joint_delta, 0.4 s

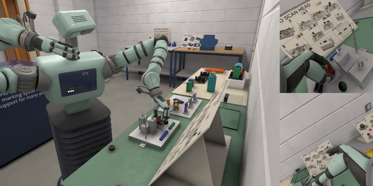R joints 84 82 -21 134 108 -66 143, 400 -76 399, 3 95 -30, 98 -8 -16, 81, tips 13 -10 103, 18 89 104, 3 90 105. L joints -51 132 49 128 63 -50 124, 471 250 54, 6 -24 -97, -97 -25 0, 18, tips 12 -23 104, 20 -54 106, 5 -53 105. Torso joints 186. Base. Camera 1022 -229 469, -78 52 -36, 56 83 -2

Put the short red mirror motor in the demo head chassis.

L499500500500498501500504t500502500i500498500m500497500
